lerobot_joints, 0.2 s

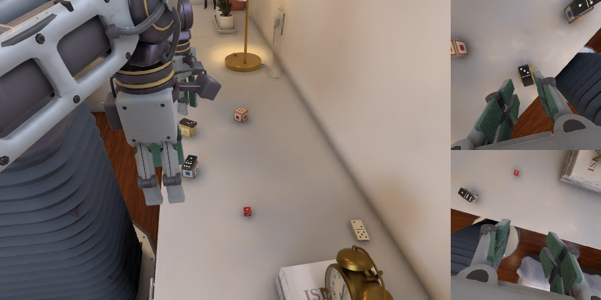R joints 101 69 -85 126 101 -99 59, 436 -256 218, 1 0 -100, -1 -100 0, 64. L joints 97 50 -99 122 -89 84 -144, 454 138 98, 1 -1 -100, -58 -81 0, 36. Torso joints 270. Camera 487 -552 510, 9 75 -65, 99 -12 0
{"right_j1.pos": 101.0, "right_j2.pos": 68.6, "right_j3.pos": -85.4, "right_j4.pos": 125.6, "right_j5.pos": 101.3, "right_j6.pos": -99.2, "right_j7.pos": 58.6, "right_grip.pos": 57, "left_j1.pos": 96.9, "left_j2.pos": 50.1, "left_j3.pos": -99.2, "left_j4.pos": 121.7, "left_j5.pos": -88.7, "left_j6.pos": 83.8, "left_j7.pos": -144.4, "left_grip.pos": 32, "t1.pos": 269.7}

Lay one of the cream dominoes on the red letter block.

{"right_j1.pos": 99.9, "right_j2.pos": 63.0, "right_j3.pos": -87.8, "right_j4.pos": 116.5, "right_j5.pos": 96.4, "right_j6.pos": -95.9, "right_j7.pos": 55.3, "right_grip.pos": 57, "left_j1.pos": 101.0, "left_j2.pos": 57.7, "left_j3.pos": -97.7, "left_j4.pos": 127.1, "left_j5.pos": -84.7, "left_j6.pos": 87.3, "left_j7.pos": -146.6, "left_grip.pos": 32, "t1.pos": 271.3}
